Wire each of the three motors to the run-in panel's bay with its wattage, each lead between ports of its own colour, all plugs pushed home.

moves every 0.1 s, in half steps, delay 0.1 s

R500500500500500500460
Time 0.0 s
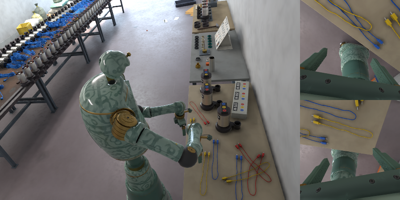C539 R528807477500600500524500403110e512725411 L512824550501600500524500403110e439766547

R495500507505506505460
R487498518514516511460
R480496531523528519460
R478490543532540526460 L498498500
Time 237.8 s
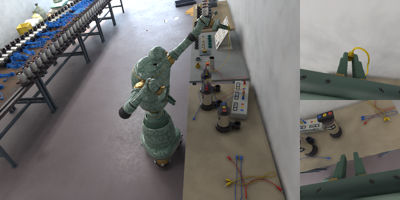C539 R505773566563577488482500402019e414775560 L631715699590537476474500403012e566746763

L544620492503512515500
L542618494506512513500
L543618496506514513500
L545618496505512515500e507544516
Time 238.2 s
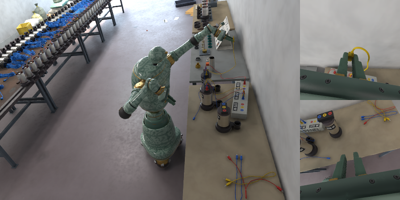C539 R505773566563577488482500402019e414775560 L640738697584546471467500406012e569755766

L543616498504510513500
L541618498504510511500
L539618499504510509500
L537618499504510509500
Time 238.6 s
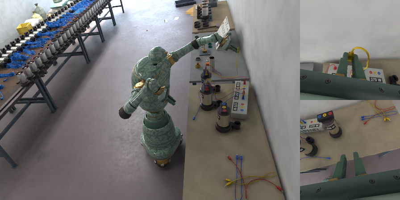C539 R505773566563577488482500402019e414775560 L651767696575556465458500409012e571768769

L533620500503510507500
L528622501502508502500e503542507
L524620502500506500500e498540510
L520620502498506500500e499542506
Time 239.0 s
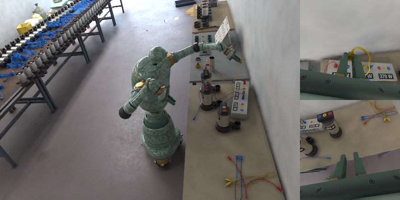C539 R505773566563577488482500402019e414775560 L658794696571559462452500412012e572777770

L518620501498506498500
L518620501499506496500
L517608497
L515594495498502498500
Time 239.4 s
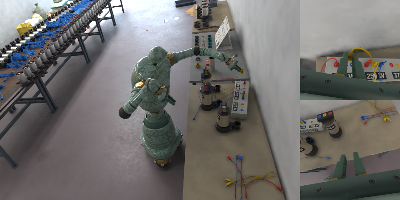C539 R505773566563577488482500402019e414775560 L662817696570558458449500414012e572785770

L514576492
L514562492
L511550494
L509540496
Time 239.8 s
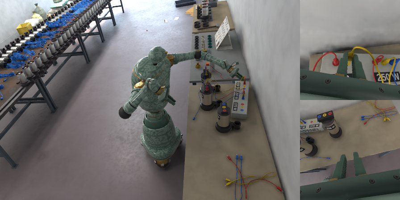C539 R505773566563577488482500402019e414775560 L666836694570557457448500415012e573793764

L505522497
hold
hold
hold
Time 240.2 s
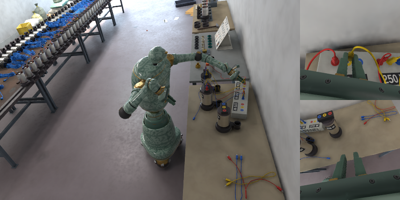C539 R505773566563577488482500402019e414775560 L667840693570557457448500415012e573795763

hold
L500498502
L499496504
hold
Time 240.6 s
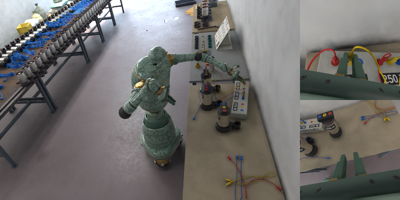C539 R505773566563577488482500402019e414775560 L667840693570557457448500415012e573795763

hold
L500498500
hold
L500500500
L501512496
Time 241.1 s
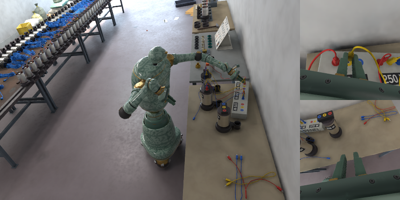C539 R505773566563577488482500402019e414775560 L667840694570557457448500415012e573795763

L501522492
L501522494
L500518498
L500514500e503498494
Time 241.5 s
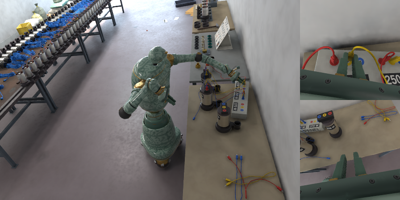C539 R505773566563577488482500402019e414775560 L667844692570557457448500415012e574796761

L500510500e503496496
L500506502e500500498
hold
hold
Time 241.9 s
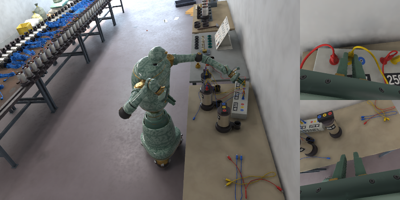C539 R505773566563577488482500402019e414775560 L667846692570557457448500415012e574796760

hold
L500510500502500502500
L500516500504500503500
L500520500504500503500
L502526500503500505500
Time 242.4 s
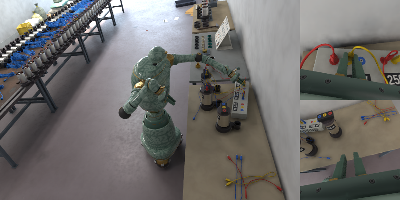C539 R505773566563576488482500402019e414775560 L667846692570557457448500415012e574797760

L502524500
L502526498503500505500
L502526498
hold
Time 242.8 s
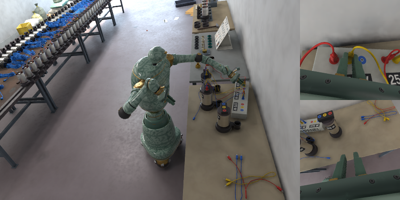C539 R504773566563576488482500402019e414775560 L667847692569558457448500415012e574797759

L502520500502500502500
L500514502500502500500
L500508502
L498506502502500500500
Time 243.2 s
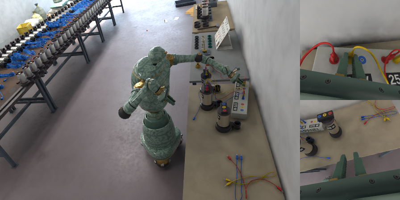C539 R505773566563577488482500402019e414775560 L667847692570557457447499415012e574797759

hold
L498504500500500500500
hold
hold
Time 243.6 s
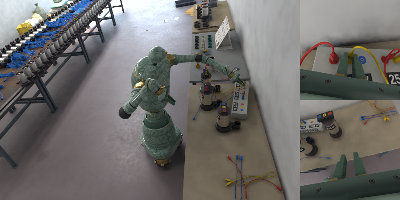C539 R505773566563577488482500402019e414775560 L667847692570557457447500415012e574797760

L502512500505500507500
L502518498508500514500
L505524497508500512500
L503528496507500507500
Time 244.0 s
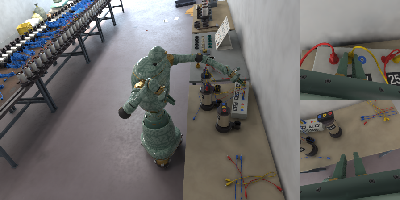C539 R504773566563576488482500402019e414775560 L667847692567561458448500415012e575796757

L502528498508500501500
L502528498509500498500
L502528500501500496500
L502528500492500499500
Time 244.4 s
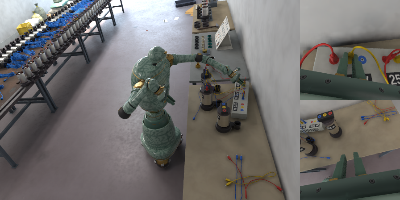C539 R504773566563576488482500402019e414775560 L667847692569560460448503415012e575796757

L502526500493500507500
L504522501496500511500e505492487
L504522499502500509500e505490485
L502520498508500501500
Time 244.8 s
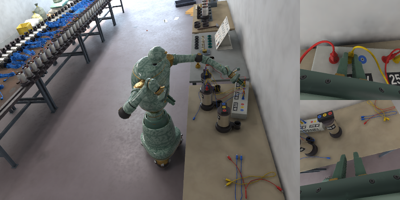C539 R504773566564576488482500402019e414775560 L667848692568558456447497415012e574797758

L500514498506500499500
L500506500500500498500
L498500500498500498500
L498498500
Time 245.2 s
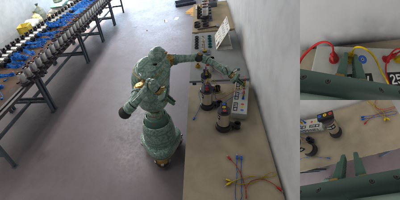C539 R505773566563577488482500402019e414775560 L667848692569558457448500415012e574796759

L498496500
hold
hold
R505518515499492506500 L498496500498500498510
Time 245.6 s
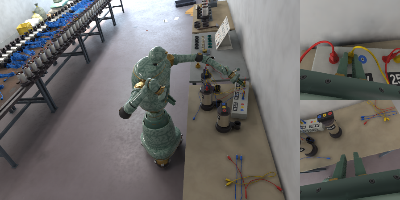C539 R505773566563577488482500402019e414775560 L667848692570558457448500415012e574796759

R515538531500484512500 L496496501500500500508
R526558546498476520500 L486492508504500509500
R534574557496470524500 L477486516511500518500
R540588567491464527500 L468468520516500525500
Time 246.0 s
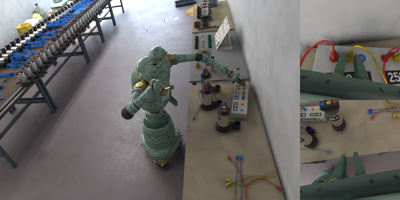C539 R510784575554584497499497400019e422776557 L665846694566563459448500415020e574793761

R544596569489458526500 L463446522517500528500
R546600568485454524500 L459424521517502530500
R549602564484454521500 L454410520515504527500
R550600560482452519500 L439406519512506521500e488446530
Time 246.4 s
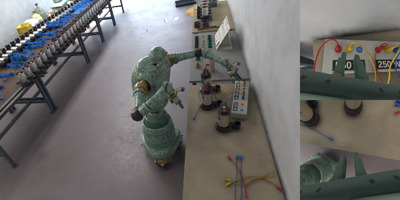C539 R519803588539592502528490404019e436780555 L658834698554577466447500415020e574786764

R550600558481452517500 L425406523508508512500e479450549
R550600558479452514500 L412408524501512504500
R552598561477454514500 L404412523498514500500
R549594564471456515500 L400414522498516498500
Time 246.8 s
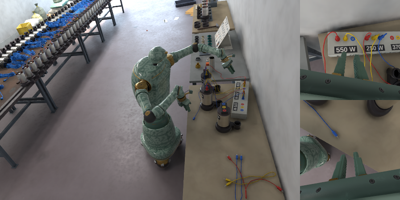C539 R530825601526596500561483423019e457790558 L641814703547582466441500419020e570776774

R544590567466458516500 L400412522496516497500
R538582568462464517500 L400412522496516497500
R532574569458468519500 L400412522496516497500
R525558564456474516500 L401414520496514497500
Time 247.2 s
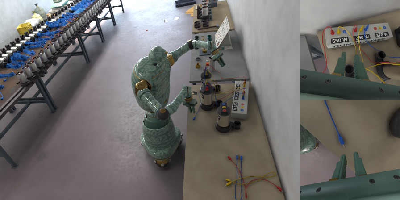C539 R539845615515597482583477450019e481798569 L620796707545579459433500426020e560773788

R518542556461482513500 L401414520496514497500
R510528543470488509500 L409422520498514498500
R507520528479490506500e539502550 L421432518498512500500
R504510513 L439446511498510500500
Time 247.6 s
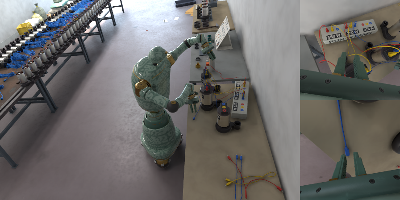C539 R543854627510590457592475469019e501797588 L598777712542577453425500434020e552772796

R501502504 L458462506498508500500
L477480504
hold
hold
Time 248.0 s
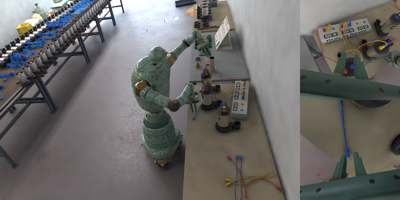C539 R543854627510589456592475470019e502797589 L593772714541577451423500436020e551771797

hold
hold
hold
L498500500
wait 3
R493506493491500502506
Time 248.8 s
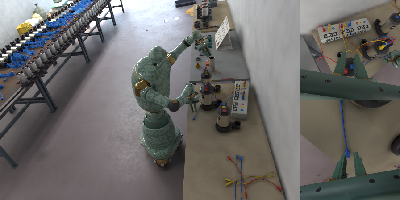C539 R543854627510589456592475470019e502797589 L593772713541577451423500436020e551771797

R489514484484500507500
R486518475480498510500
R485520471478498510500
R488524475482498507500
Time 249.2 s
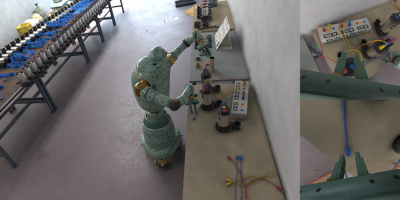C539 R542857624506585448593476473025e503796590 L593772714541577451423500436020e551771797

R492528480487500506500
R495526485
R498520491
R499510496
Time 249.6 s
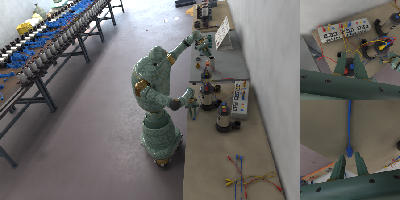C539 R540863619503580439594478475025e504798592 L593772713541577451423500436020e551771797

R498504498
hold
hold
R500498500500500500475
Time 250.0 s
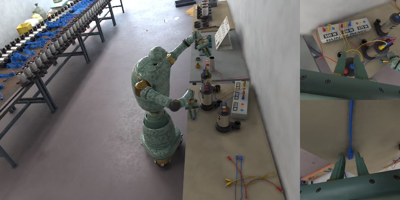C539 R540864619503580440594478475025e503800592 L593772713541577451423500436020e551771797

hold
hold
hold
hold
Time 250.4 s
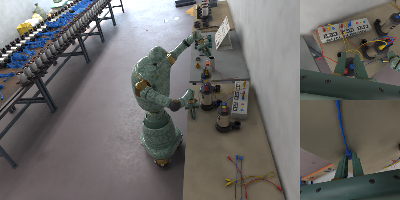C539 R540864619503580440594478475012e503800592 L593772714541577451423500436020e551771797

hold
hold
hold
hold
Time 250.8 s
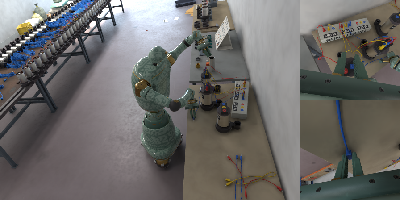C539 R540864619503580440594478475012e503800592 L593772713541577451423500436020e551771797

R500478502e501488496
R499454504502500498500
R498428510505506497500 L498498500
R495410517509512498500
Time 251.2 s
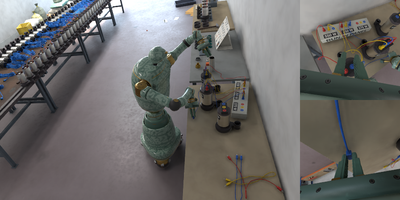C539 R540858619503580441594477475012e504792591 L593772713541577451423500436020e551771797

R493392529515518495500e505406497
R491384537522524492500e497406495
R492382541524528490500e492402499
R492382543527532489500e486406499
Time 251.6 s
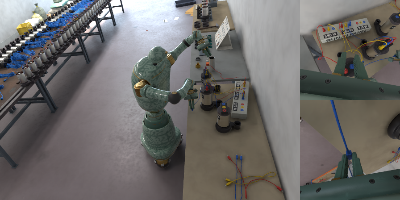C539 R539838625501586449589476461012e505777590 L593772713541577451423500436020e551771797

R494382546527536485500e480412500
R494386544528540481500
R493402537528544479500
R496422532526544478500
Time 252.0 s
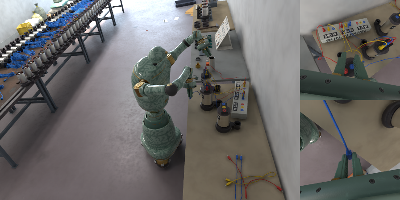C539 R537813634500594466573477436012e500758590 L593772713541577451423500436020e551771797

R500446524522540480500
R499464516517534483500
R498474510513526486500
R499482508508518489500e491496492
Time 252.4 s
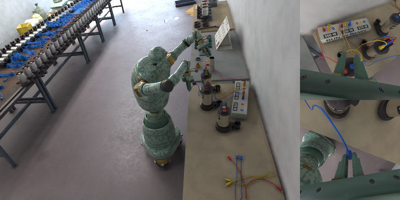C539 R537800639507598481547480414012e495749588 L593772713541577451423500436020e551771797

R501492504505510495500
hold
hold
R498498500
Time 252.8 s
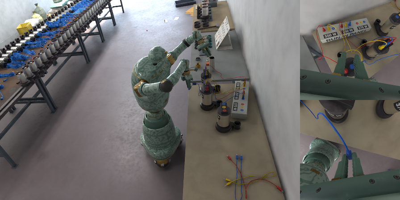C539 R537798640510598485538482409012e493748587 L593772713541577451423500436020e551771797

hold
B501498505
B502495513
B503492522
R498500500 B504489531
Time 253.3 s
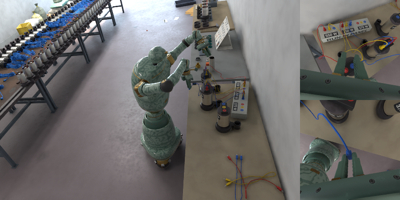C539 R538798641510598485541482410012e497748586 L592772716542577452425500434020e547771799

B505485540
B506482549
B507480555
B508478562
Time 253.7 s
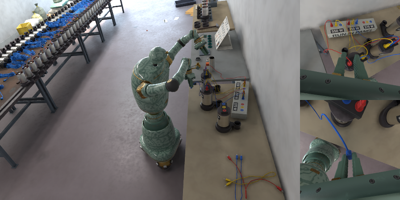C539 R543798645512598486550482415012e507748586 L588772725547577456432500427020e536771802

B510476568
B511474573
B511472577
B511471580
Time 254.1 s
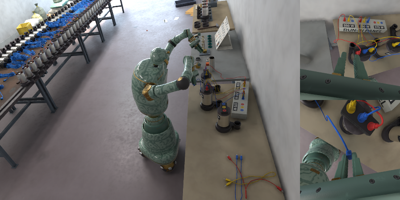C539 R550798654514598489566482427012e526748589 L579772741555577467448500415020e512771806

B512470582
B512471581
B512471581
B511472580
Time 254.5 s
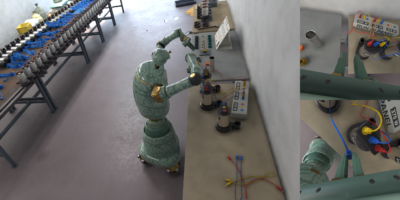C539 R556798665516598493582482445012e549748597 L563772757561577481470500405020e482771805

B511472577
B510474573
B509475569
B509477563
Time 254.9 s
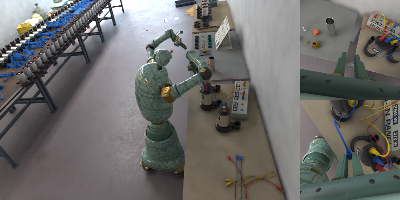C539 R560798678518598497592482466012e568748610 L545772769564577496493500400020e455771796

B508480556
B507482550
B505485542
B504488533
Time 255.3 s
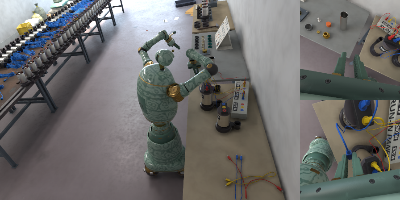C539 R560798688518598500597482482012e581748622 L529772775564577507511500401020e436771786

B503491524
B502494515
B501498507
hold
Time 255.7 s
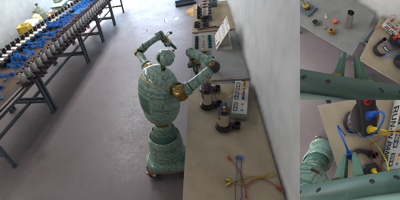C539 R560798692518598501598482490012e585748629 L522772777563577512519500402020e429771780

hold
hold
hold
R517498487506508501500
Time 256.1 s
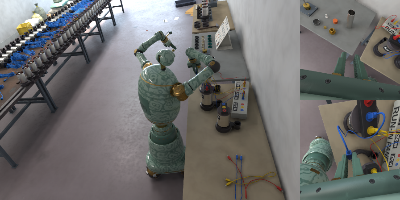C539 R559798693518598501598482490012e585748629 L522772777563577512519500402020e428771780

R538498472510518500500
R563498455516530499500
R582498444521538498500
R598500443525542497500e526534391
